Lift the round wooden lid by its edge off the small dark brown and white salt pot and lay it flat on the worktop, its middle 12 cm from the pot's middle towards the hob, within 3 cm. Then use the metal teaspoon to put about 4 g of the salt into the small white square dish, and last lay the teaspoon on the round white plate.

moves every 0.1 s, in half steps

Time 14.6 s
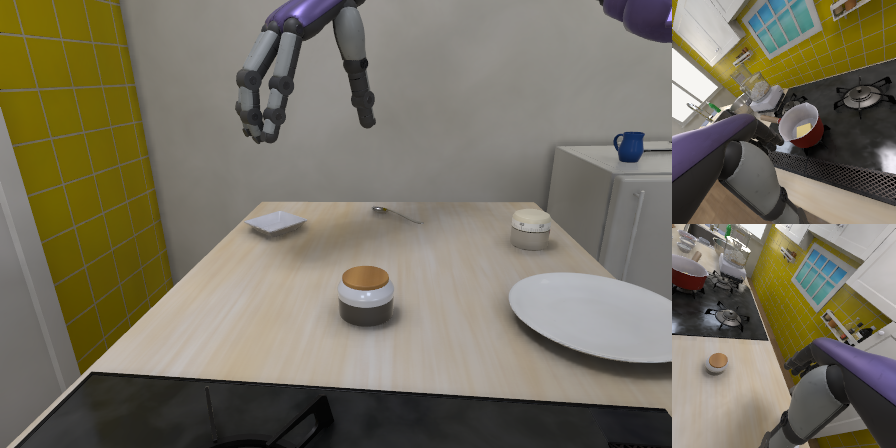C519 R492518424500600500420500440168t526482716i537682718m507683719r478684713l451681680e605435536 L569532258500600500580500561168t526519716i537318718m507317719r478316713l451319680e686485200

R503500503 L503498501
hold
Ri501500500m501500500r500482502l500496502
R503496503i503500500m502500500r501428488l503461511
Ri504500500m503500500r503397448l510407492
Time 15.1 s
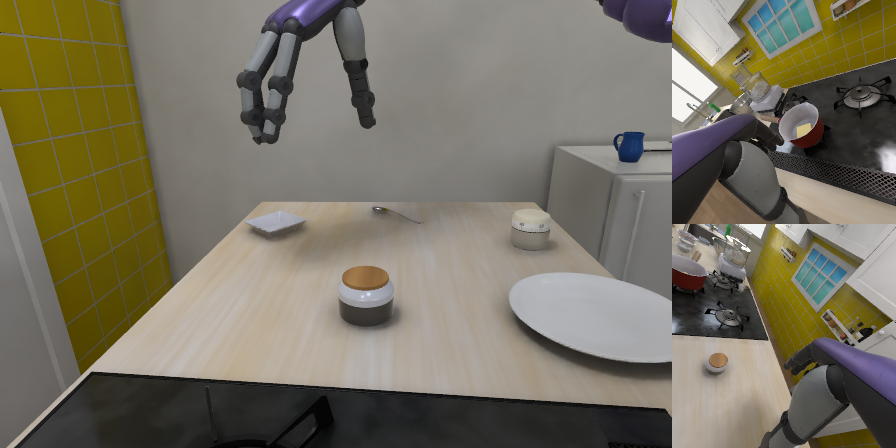C519 R492518425501600500420500440168t526482716i539682718m508683719r478634709l453656689e605436536 L569532258500600500580500561168t526519716i537318718m507317719r478316713l451319680e686485200

Rm503500500r504412407l513394444
Rr504460420l509432421
Rr502493457l502481437
Rl500501476
Rt500501500i501498501m500499500r500500496l501502491
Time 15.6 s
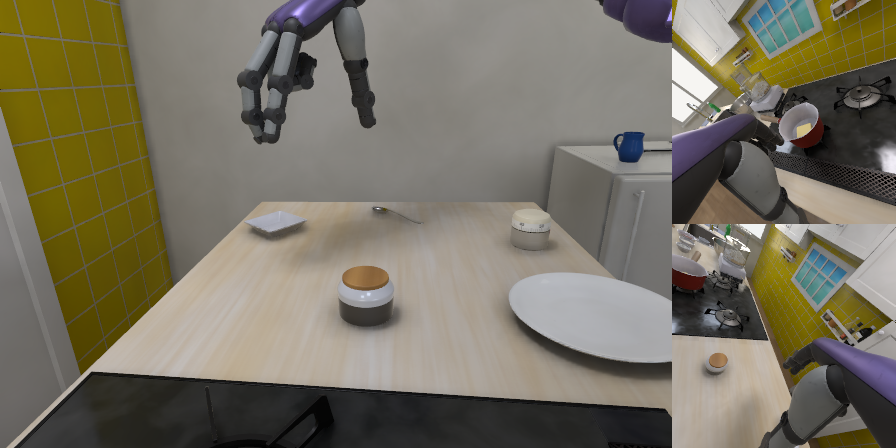C519 R492518425500600500420500440168t526481716i541682718m511683719r483570618l462567609e605436536 L569532258500600500580500561168t526519716i537318718m507317719r478316713l451319680e686485200

R505498496t500509502i501488501m500491500l501501495
R507498486t500514502i500485501m500488500
R509498485t500514501m500488500
Ri500490499m500488500
Ri500489500m500488500
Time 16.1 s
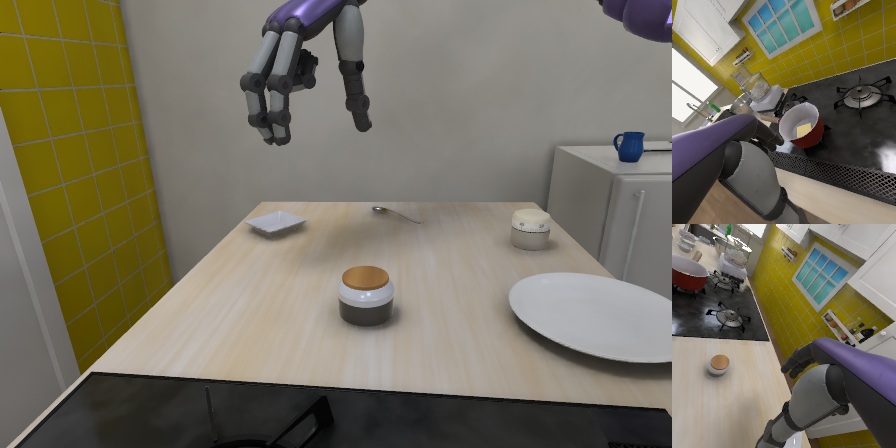C519 R493518422501600500420501440140t526498721i541663719m511666719r483570616l463568605e603435535 L569532258500600500580500561168t526519716i537318718m507317719r478316713l451319680e686485200

Ri500488500m500488500
Rt500502498i500487500m500488500
Rt500510500i500488500m500488500
Rt500512500i500488500m500488500
R506496504t500511500i500488500m500488500
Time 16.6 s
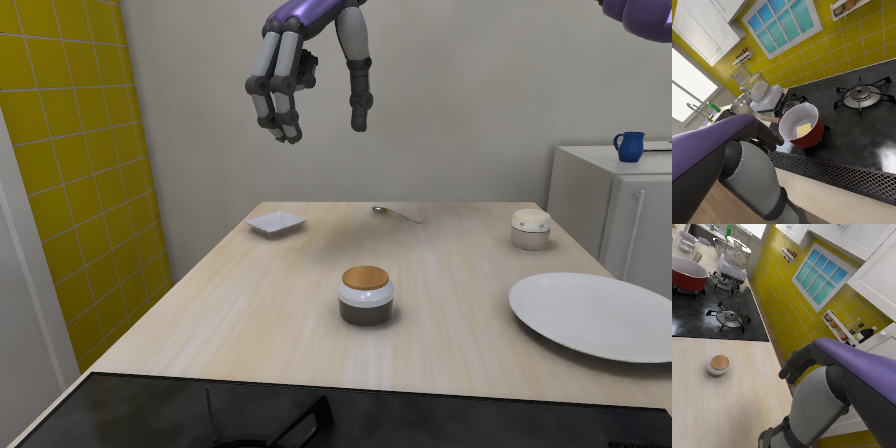C519 R493518422501600500420500440111t526508718i541643719m511647719r483570616l463568605e604436535 L569532258500600500580500561168t526519716i537318718m507317719r478316713l451319680e686485200

Rt500511500i500495500m500488500
Rt500511500i500495500m500495500
Rt500511500m500496500
Rt500511500
Rt500503500i500497500m500496500r500501499l501500499
